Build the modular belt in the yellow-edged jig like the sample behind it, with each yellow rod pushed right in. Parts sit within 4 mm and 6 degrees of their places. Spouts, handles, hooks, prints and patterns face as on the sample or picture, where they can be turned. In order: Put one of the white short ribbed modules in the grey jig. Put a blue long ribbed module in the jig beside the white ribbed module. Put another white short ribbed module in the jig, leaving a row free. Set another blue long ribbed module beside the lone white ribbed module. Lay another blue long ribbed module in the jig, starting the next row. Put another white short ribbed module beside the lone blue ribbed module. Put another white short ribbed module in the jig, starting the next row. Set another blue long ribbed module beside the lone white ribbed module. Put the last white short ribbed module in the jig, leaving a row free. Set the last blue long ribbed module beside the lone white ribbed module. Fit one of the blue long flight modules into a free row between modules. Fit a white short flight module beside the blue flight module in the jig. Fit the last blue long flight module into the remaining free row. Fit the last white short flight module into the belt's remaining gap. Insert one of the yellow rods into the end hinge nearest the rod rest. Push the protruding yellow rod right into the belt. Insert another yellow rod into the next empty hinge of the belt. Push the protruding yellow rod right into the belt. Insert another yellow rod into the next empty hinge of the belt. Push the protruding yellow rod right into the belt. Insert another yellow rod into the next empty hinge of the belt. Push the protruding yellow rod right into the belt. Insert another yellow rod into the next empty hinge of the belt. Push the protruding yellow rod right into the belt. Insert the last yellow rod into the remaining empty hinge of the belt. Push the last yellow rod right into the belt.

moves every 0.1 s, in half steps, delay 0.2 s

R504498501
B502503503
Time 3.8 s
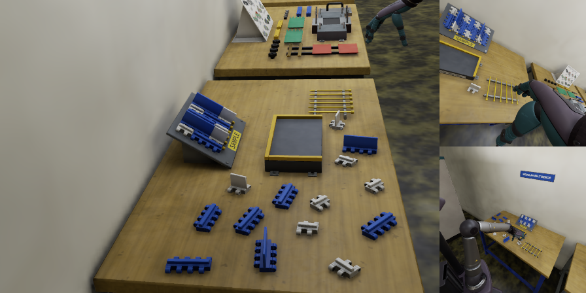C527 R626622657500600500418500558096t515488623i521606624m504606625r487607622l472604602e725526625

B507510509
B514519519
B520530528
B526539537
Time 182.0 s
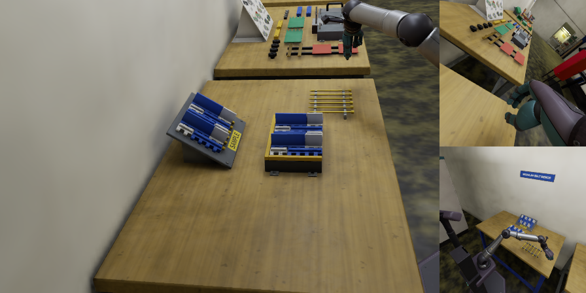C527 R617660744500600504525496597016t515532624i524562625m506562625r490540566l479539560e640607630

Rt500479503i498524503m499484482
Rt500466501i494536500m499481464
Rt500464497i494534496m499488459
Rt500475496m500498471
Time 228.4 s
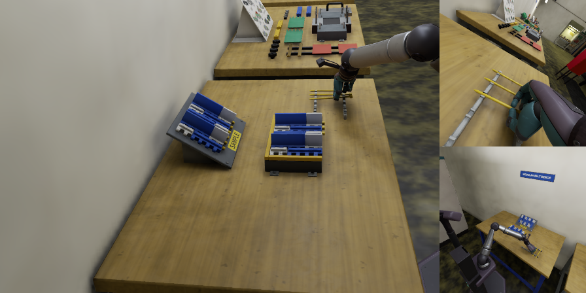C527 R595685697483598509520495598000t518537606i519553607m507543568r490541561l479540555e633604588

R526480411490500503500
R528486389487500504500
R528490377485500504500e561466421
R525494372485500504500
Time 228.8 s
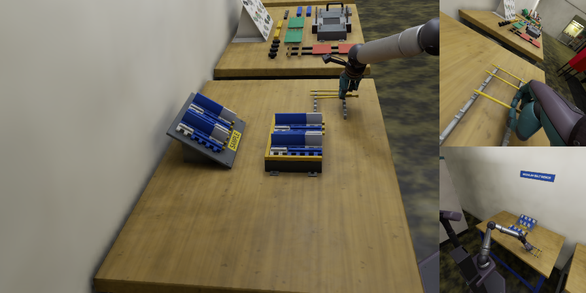C527 R599681682481598503520501598000t518537606i519552608m507544567r490541559l478541554e641597579

R521496372483500504500
R515498369483500504500
R513500369483500504500
R507500368483500504500
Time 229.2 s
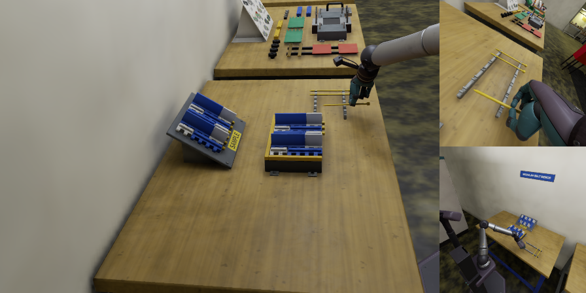C527 R603681659479598494520510597000t518537606i519552608m507544567r490541559l478541554e653592565

R501500369483500504500
R497500370483500504500
R493500370483500504500
R488500371483500504500
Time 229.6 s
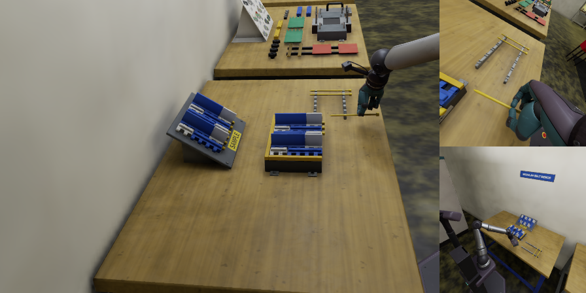C527 R603681635476596485520520596000t518537606i519552608m507544567r490541559l478541554e666590554

R482502371485500504500
R480502376485500504500
R477504384485498504500
R479504411487498504500
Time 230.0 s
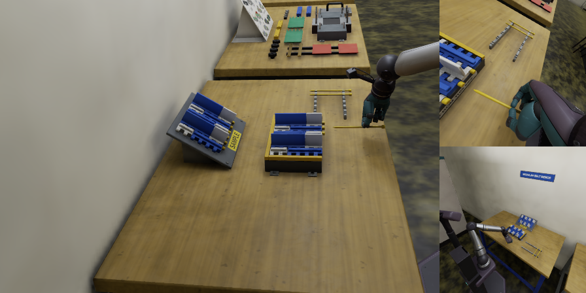C527 R600681612473594477519528594000t518537606i519552608m507544567r490541559l478541554e675591547

R486504438
R492502467494500501500
R498500486
hold
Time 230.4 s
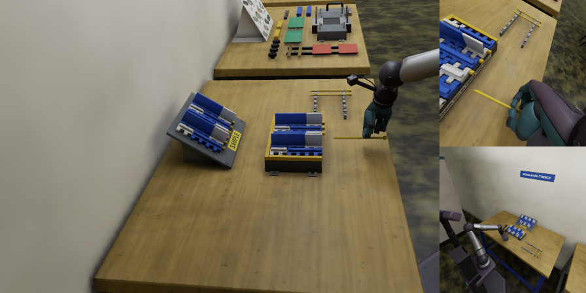C527 R597682598472592472518534592000t518537606i519552608m507544567r490541559l478541554e679592544

hold
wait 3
R501498504
hold
hold
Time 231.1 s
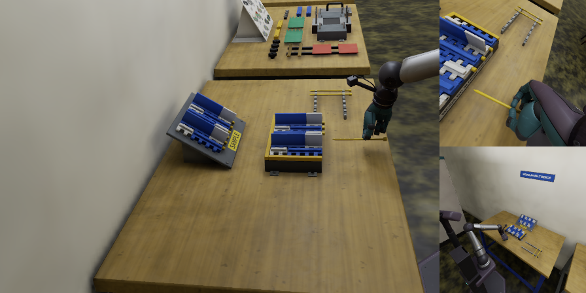C527 R597682598472592471518535592000t518537606i519552608m507544567r490541559l478541554e679591545

hold
R487502506500502500500
R473502509
R464502512
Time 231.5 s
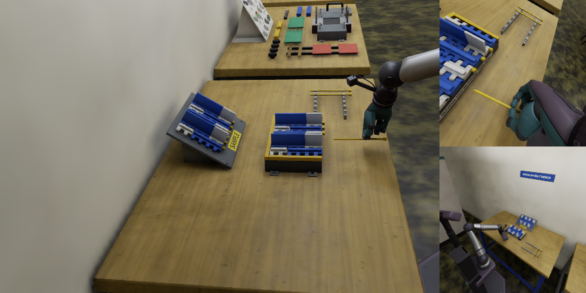C527 R596682598472591471518535592000t518537606i519552608m507544567r490541559l478541554e678591545

R469500508
R475500507500502502500
R477498505
R477498507
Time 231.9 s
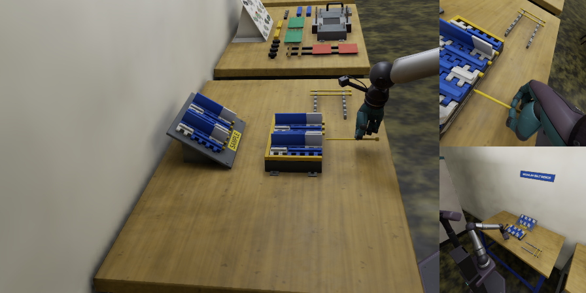C527 R590682600472592471519535592000t518537606i519552608m507544567r490541559l478541554e672593545

R477498507
R485500506
hold
Rt501502500i501497498
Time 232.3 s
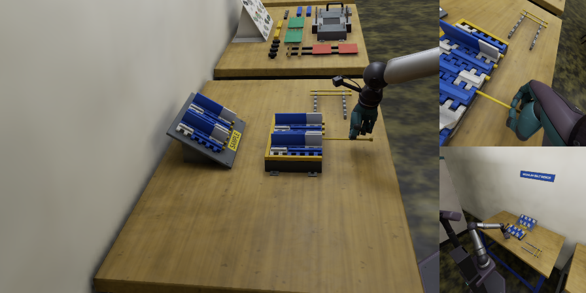C527 R586682601471591472520535592000t517537606i519552608m507544567r490541559l478541554e669595545

hold
hold
R494498501t501505498i501494496
R483498504t501509496i501490493
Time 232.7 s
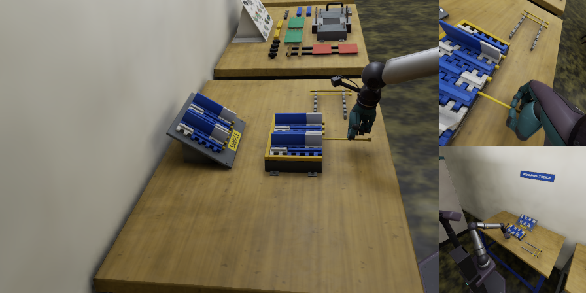C527 R586682601471591472520535592000t518537606i519552608m507544567r490541559l478541554e668595545

R467498508t501512494i502488491m500500498r500501498l500501499
R452500510t502512494m500500497l500501498
R438498514i501487491
R429498515m500501498r499501498l500500498
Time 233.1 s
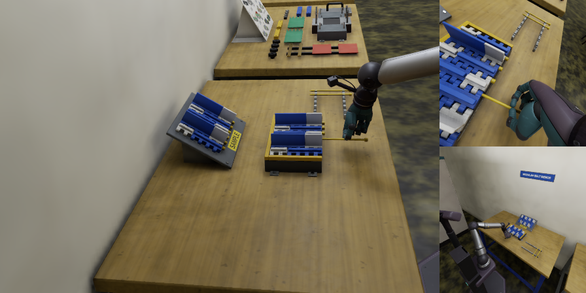C527 R581682601471591472520535592000t517537606i520552608m507544565r490542558l478541553e664597546

R435498516
R450500512
R473500507
hold
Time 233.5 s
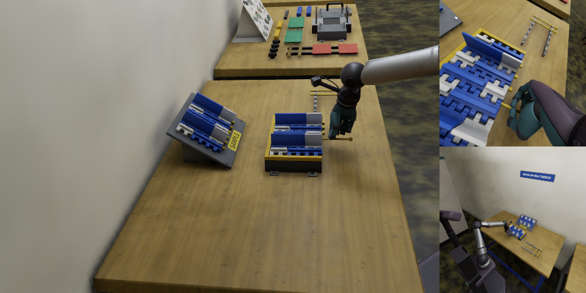C527 R570682604471591472520535592000t516537606i519552608m507545563r490543556l478541551e655601549

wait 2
R500500500t502506498i501493496
R498498498t501500500i500499500
Rt500498500i500502500
R501498496500498500500t500495501i500504500
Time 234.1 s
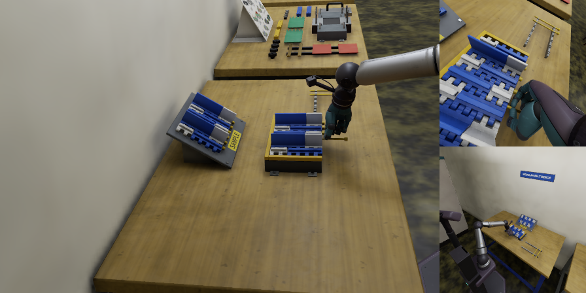C527 R568682604471591472520535592000t516537606i519552609m507545563r489543556l478541551e654601549

Rt500490499i499513499m500500502r500499502l500500501
R502496500t501492501i499514499m500498506r500498504l501498503
R505484509t501497500i499513499m500498507r500499503l501498505
R517472510i499508499m500499508r500499506l501499503
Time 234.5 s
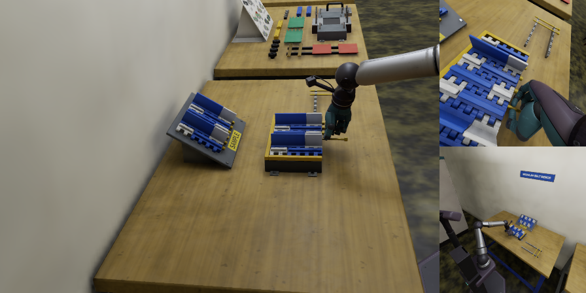C527 R568682603471591472519535592007t517531606i518560608m507545564r490542557l478541552e654601549

R547468492499502506500l500500502e552476485
R579476464498502512500i499500500r500499505l500500502
R602484441498504516500i500496501m500500502
R602488441498504516500i501495501l501500502
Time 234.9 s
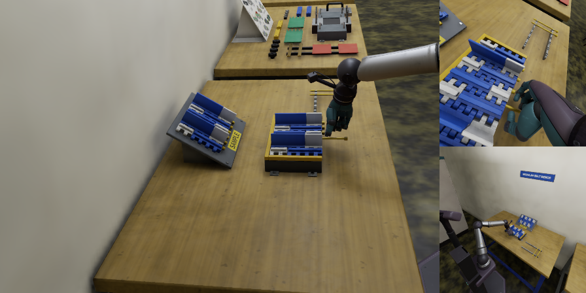C527 R572678603469591471519535592013t518530606i517570607m507544573r490541563l478540556e662597547

R574494461r500500501l501500502
R537498483i500498500
Ri500499500
R502500500l500500501
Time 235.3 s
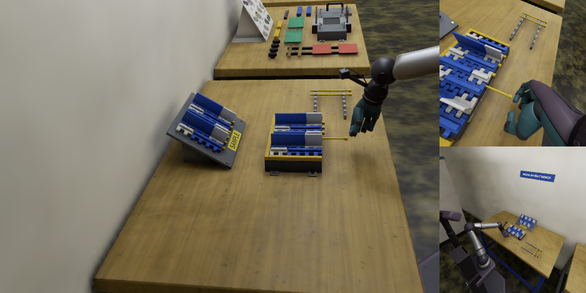C527 R587676594461588471518538591010t517530606i518565608m507544574r490540566l479539558e679592543

hold
R502500502
R501514504
R499528508
R491530511
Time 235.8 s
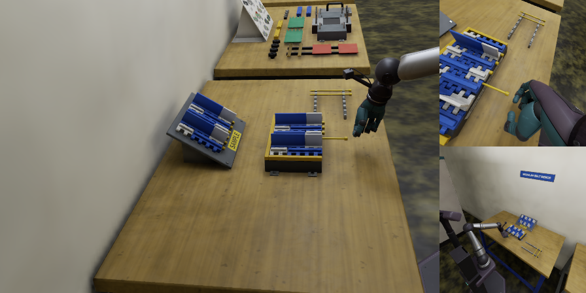C527 R587676593462588471518538591010t517530606i518565608m507544574r490540566l478539559e679593543

R476520511
R457508509
R442502509
R432498507
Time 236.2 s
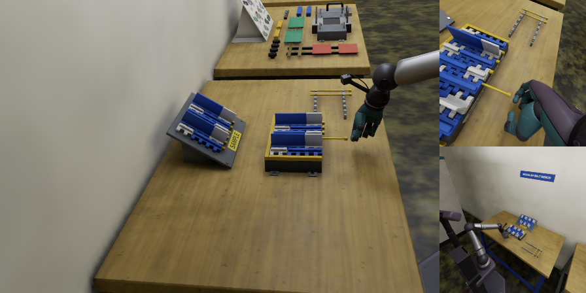C527 R585681595462588471518538591010t517530606i518565608m507544574r490540566l478539559e673594543

R428498509
R434498508
R444498509
R461498507
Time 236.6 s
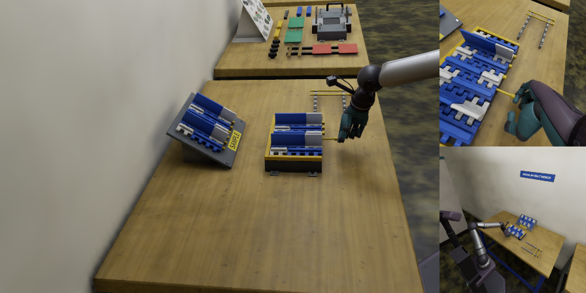C527 R573681596462588471518538591010t517530606i518565607m507544574r490540566l478539559e663599544

R475498505
R488498502i500499500
hold
hold
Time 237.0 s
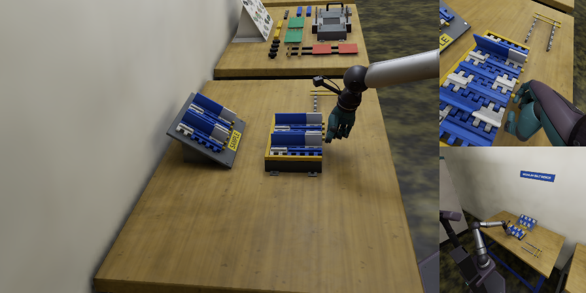C527 R567681597462588471518538591010t517530606i518565608m507544574r490540566l478539559e658601546

Ri500499501
R500498500t500501500i500499500
R512494498t501504499i501496499m500500499r500500499l501500500
R526488501t501509496i502491496m500500497r500500497l501500498
R534482531504498499500t501513494i502487494
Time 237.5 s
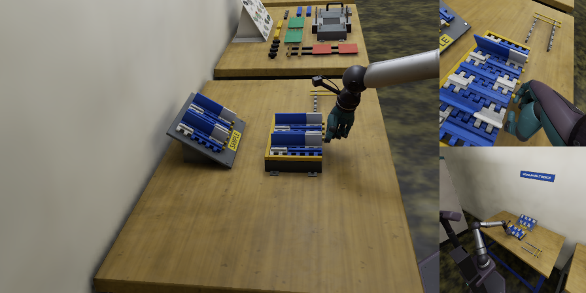C527 R567681597462588471519538591009t517530606i517565608m507544574r490540566l478539559e659600545

R535480569508500497500t501511495m500500497r500500497l501500497e502488512
R531482601511500493500t499494503i499505503m500500502r500500502l500500502e485492522
R531488617511500493500t499492504r500500502l500500502e474494529
R532492625513500494500t499492504
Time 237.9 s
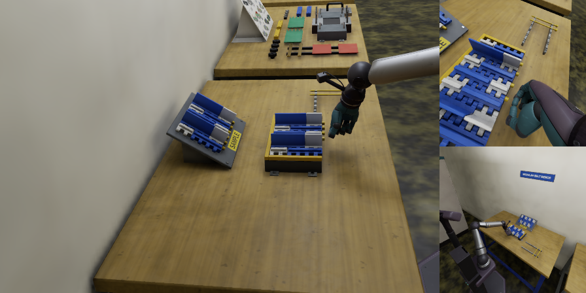C527 R572678604463589474518535592000t519541602i520554603m507543571r490540563l479539557e660598547

R534494627513500494500r500500501l500500501
R534496627513500492500
R532496627513500492500
R532498625515500492500
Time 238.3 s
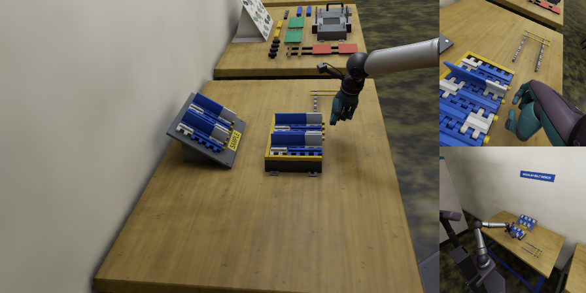C527 R577677626467592480519527594005t517533606i518561607m507544574r490540565l478539559e655597554

R532498625515500494500
R532498625513498494500
R534498627513500494500
R534498625513500492500
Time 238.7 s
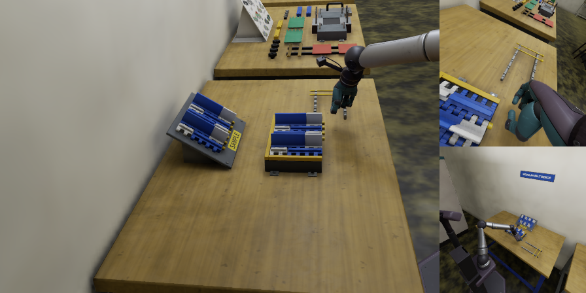C527 R582677648471595488520518596005t517533606i518561607m507544574r490540566l478539559e648597564

R532500625515500492500
R532500625515500492500
R532502625513500494500
R532504625513500494500
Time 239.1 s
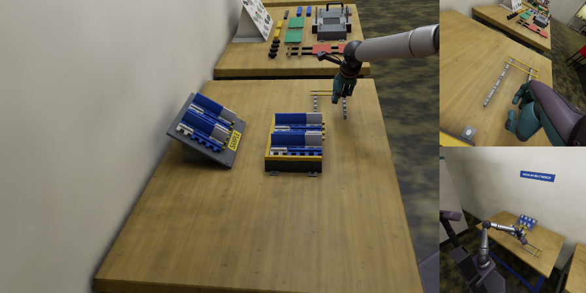C527 R588677671476597496520509597005t517533606i518561607m507544574r490540566l478539559e641598575

R532508625513500494500e462526574
R531514621513500494500e462532572
R528518611513500494500
R523522584511500495500
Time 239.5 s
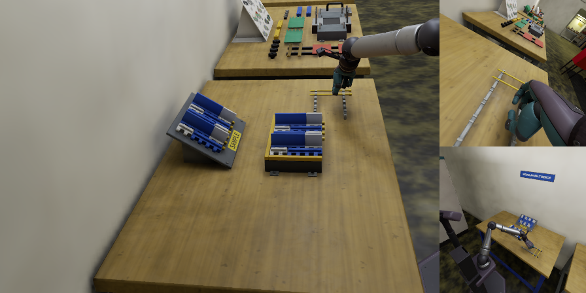C527 R593678693480598503520501598005t517533606i518561607m507544574r490540566l478539559e634602588

R517522555
R509514527
R505506511502500500500
hold
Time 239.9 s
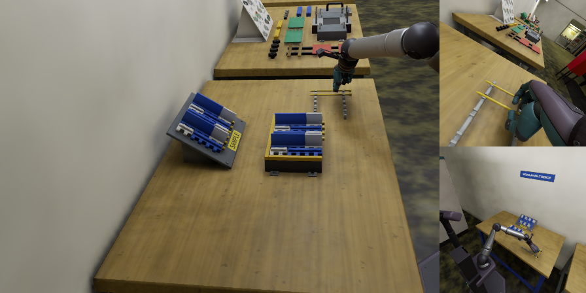C527 R597682707483598508520495598005t517533606i518561607m507544574r490540566l478539559e631606596

hold
hold
hold
hold
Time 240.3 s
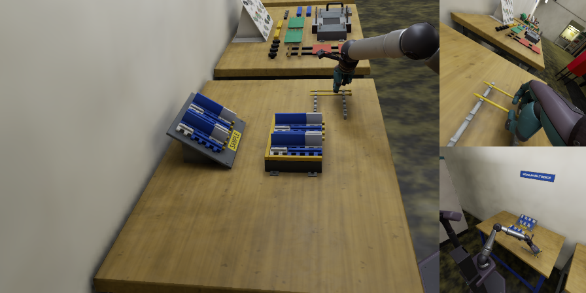C527 R597683708483598509520495598005t517533606i518561607m507544574r490540566l478539559e631606597

hold
R502498498
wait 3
R502508500
R502518502
R504526502
R502524500
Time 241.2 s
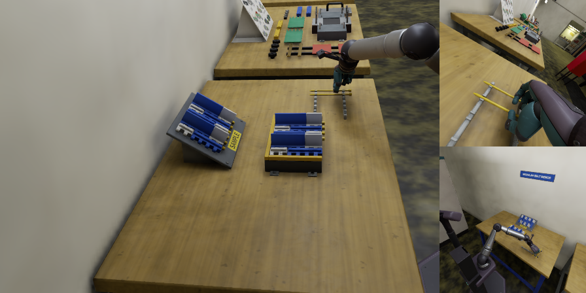C527 R597683708483598509520495598005t517533606i518561607m507544574r490540566l478539559e631607597

R502520498
R502512498
R502506500
hold
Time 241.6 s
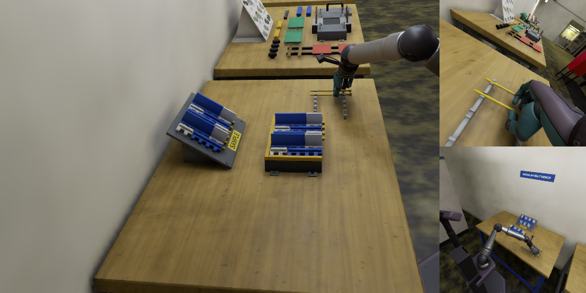C527 R597687708483598509520495598005t517533606i518561607m507544574r490540566l478539559e630608597

hold
hold
Rt500505500i500496501
hold
Ri500495500
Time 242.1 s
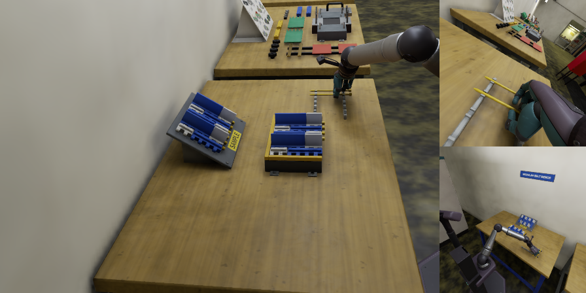C527 R597688708483598509520495598004t517533606i518561608m507544574r490540566l478539559e629608597

Ri501494500
Rt500496500
Rt500496500i501495500
Rt500500499i500499499
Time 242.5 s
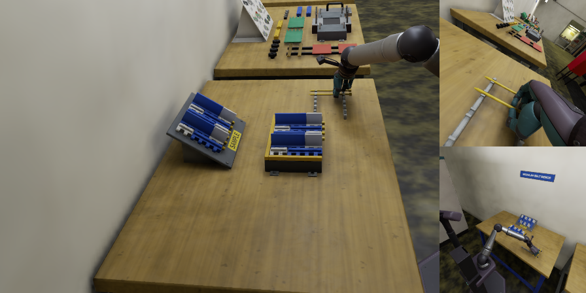C527 R597688708483598509520495598000t517536607i519555609m507544574r490540566l478539559e629608597

Rt500504499i500498498m500500497r500501498l501500498
Rr500500497
Rm500500497l501500497
R502494500i500498499m500500497r500500497
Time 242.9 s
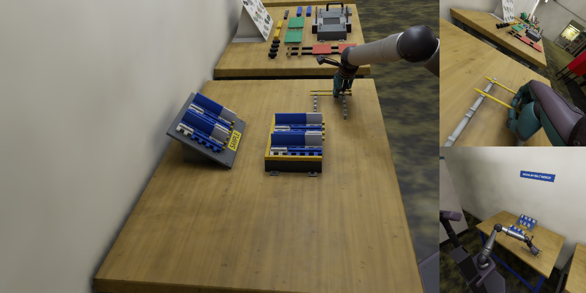C527 R597688708483598509520495598000t517536606i519553607m507544572r490540564l479539558e629608597

R502486500m500500497l500500498
R503478490r500501498l500501498
R507472475498500502500t500503499m500500498r500501498
R513472449496500501500i500497499
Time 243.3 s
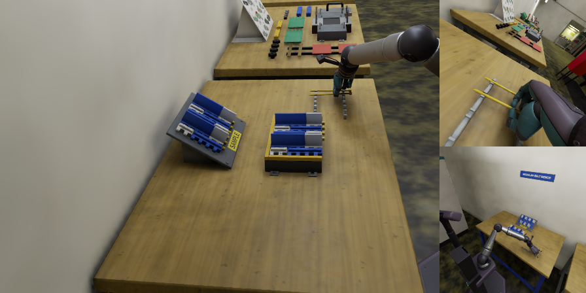C527 R597686708483598509520495598000t517536606i519553607m507544568r490540561l479540555e630607597

R518476424492500503500
R521484400490500503500
R521488386490500503500
R520492378488500502500
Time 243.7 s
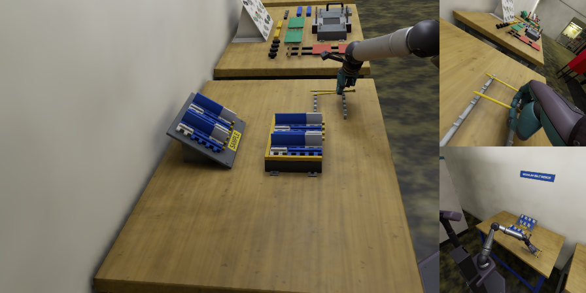C527 R600682696482598505520499598000t517537606i519553608m507544567r490541560l479540555e636601588

R518496373488500502500
R514498373487500504500
R512500373487500504500
R508500372485500504500
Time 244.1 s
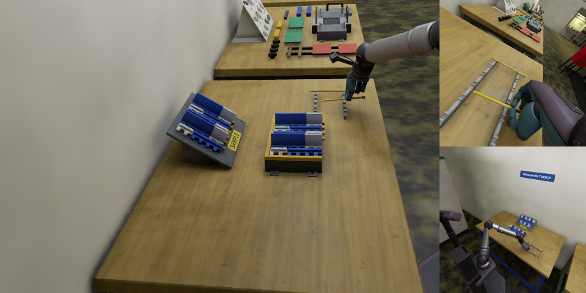C527 R603681674480598499520506598000t517537606i519553608m507544567r490541560l479540555e645595573

R506500372486500502500e562488425
R503500371486498502500e562494427
R498500373488498502500e563498432
R496500372487498504500e565498438
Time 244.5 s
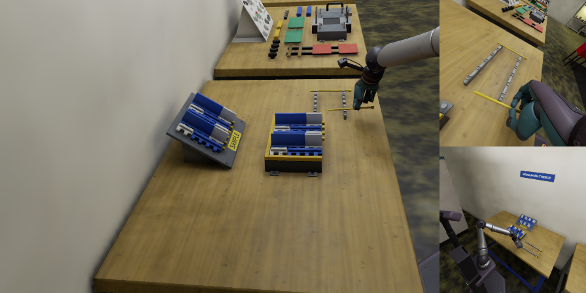C527 R603681650477597491520514597000t517537606i519553608m507544567r490541560l479540555e657593559

R492500374487500504500
R490500374485500504500
R488500373486500502500
R484500375486500502500
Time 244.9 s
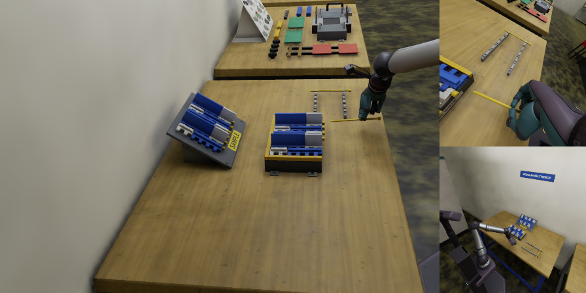C527 R602681627475595484519521596000t517537606i519553608m507544567r490541560l479540555e668593548

R482500377488500502500
R477500378487498504500
R477502382487498504500
R479502398488498502500
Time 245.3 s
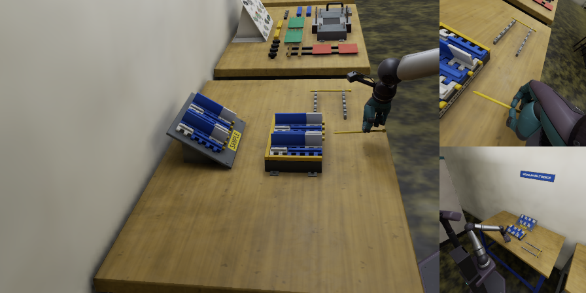C527 R599681605473594477519529594000t517537606i519553608m507544567r490541560l479540555e677595541

R483504425492500503500
R490504454
R497502479
R499500494498500500500
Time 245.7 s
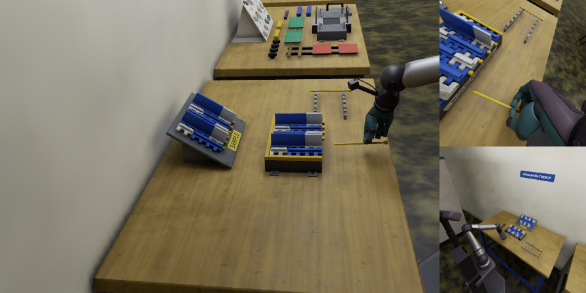C527 R595682589472592472518534592000t517537606i519553608m507544567r490541560l479540555e681596538

hold
hold
R502498502
hold
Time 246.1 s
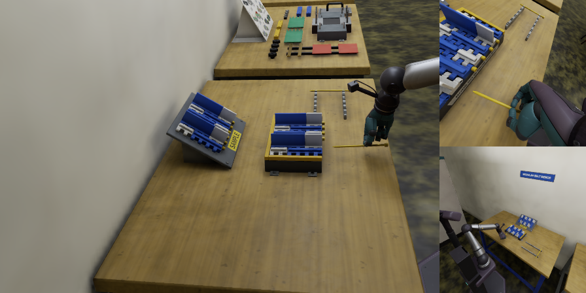C527 R595682588472592471518534592000t517537606i519553608m507544567r490541560l479540555e681596538

hold
R502498502
R501498504
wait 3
R487500504501506504500
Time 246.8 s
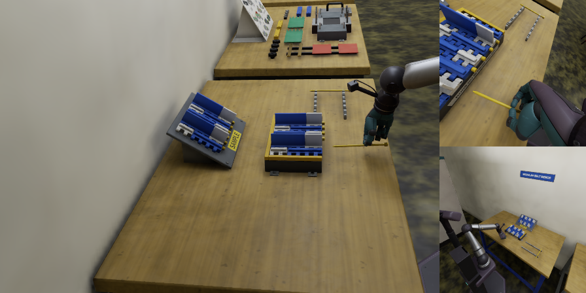C527 R595682589472592471518535592000t517537606i519553608m507544567r490541560l479540555e681596538

R473500507501510508500
R467500508501510508500
R471500508
R475498507
R477498507
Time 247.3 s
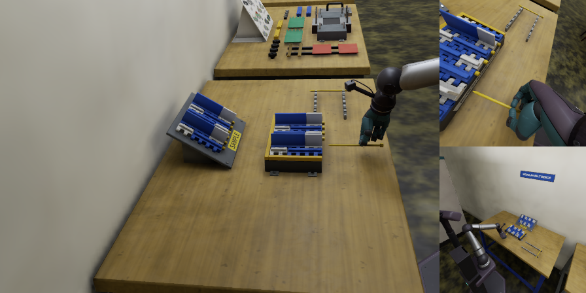C527 R590682590467591473521535591000t517537606i519553608m507544567r490541560l479540555e677598537

R477498505
R477500507
hold
R491498505
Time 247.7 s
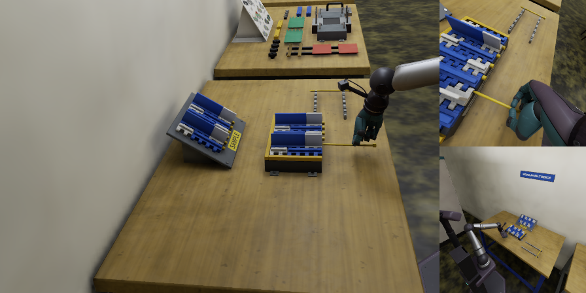C527 R586682590467591473521535591000t517537606i519553608m507544567r490541560l479540555e673599537

hold
hold
hold
R496500501t501504498i501496497
